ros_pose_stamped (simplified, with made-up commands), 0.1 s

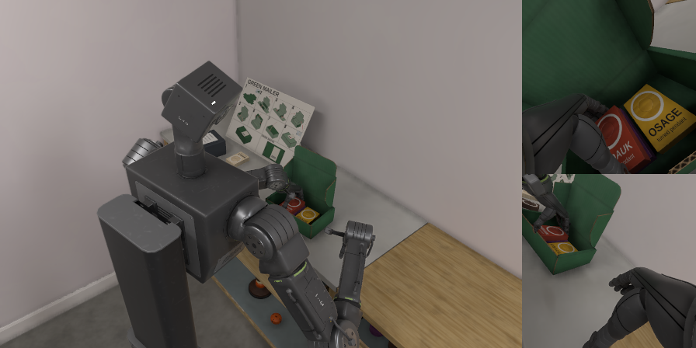R 458 -218 97, 4 21 -98, 96 25 9, 81, tips 13 -10 103, 18 89 104, 3 90 106, -10 90 102, -24 88 86. L 563 63 41, 1 1 -100, -100 7 0, 81, tips 11 15 101, 18 -87 105, 3 -86 106, -10 -86 103, -23 -79 90. Base. Camera -428 -602 1053, 62 52 -59, 64 -77 0
right_pose: {position: {x: 0.4582, y: -0.2176, z: 0.0969}, orientation: {x: -0.606, y: -0.789, z: -0.095, w: 0.047}}
right_gripper: {position: 0.0806}
right_thumb: {thumb_x: 0.0126, thumb_y: -0.0104, thumb_z: 0.1033}
right_index: {index_x: 0.0181, index_y: 0.0886, index_z: 0.1044}
right_middle: {middle_x: 0.0031, middle_y: 0.0895, middle_z: 0.1057}
right_ring: {ring_x: -0.0103, ring_y: 0.0902, ring_z: 0.1019}
right_little: {little_x: -0.0238, little_y: 0.0881, little_z: 0.0856}
left_pose: {position: {x: 0.5628, y: 0.0632, z: 0.0410}, orientation: {x: -0.683, y: 0.731, z: 0.001, w: 0.005}}
left_gripper: {position: 0.0806}
left_thumb: {thumb_x: 0.0107, thumb_y: 0.0148, thumb_z: 0.1013}
left_index: {index_x: 0.0176, index_y: -0.0873, index_z: 0.1048}
left_middle: {middle_x: 0.0032, middle_y: -0.0858, middle_z: 0.1056}
left_ring: {ring_x: -0.0104, ring_y: -0.0864, ring_z: 0.1028}
left_little: {little_x: -0.0232, little_y: -0.0792, little_z: 0.0901}
base: {forward: 0.0000, left: 0.0000, turn_left: 0.000}

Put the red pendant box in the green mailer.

right_pose: {position: {x: 0.4957, y: -0.1832, z: 0.0964}, orientation: {x: -0.594, y: -0.782, z: -0.119, w: 0.145}}
right_thumb: {thumb_x: 0.0127, thumb_y: -0.0103, thumb_z: 0.1033}
right_index: {index_x: 0.0188, index_y: 0.0892, index_z: 0.1045}
right_ring: {ring_x: -0.0103, ring_y: 0.0901, ring_z: 0.1019}
right_little: {little_x: -0.0238, little_y: 0.0883, little_z: 0.0857}
left_pose: {position: {x: 0.5604, y: 0.0634, z: 0.0700}, orientation: {x: -0.682, y: 0.730, z: -0.031, w: 0.033}}
left_thumb: {thumb_x: 0.0107, thumb_y: 0.0174, thumb_z: 0.0993}
left_index: {index_x: 0.0176, index_y: -0.0917, index_z: 0.1029}
left_middle: {middle_x: 0.0032, middle_y: -0.0889, middle_z: 0.1056}
left_ring: {ring_x: -0.0104, ring_y: -0.0899, ring_z: 0.1023}
left_little: {little_x: -0.0233, little_y: -0.0826, little_z: 0.0887}
base: {forward: 0.0001, left: 0.0000, turn_left: 0.000}
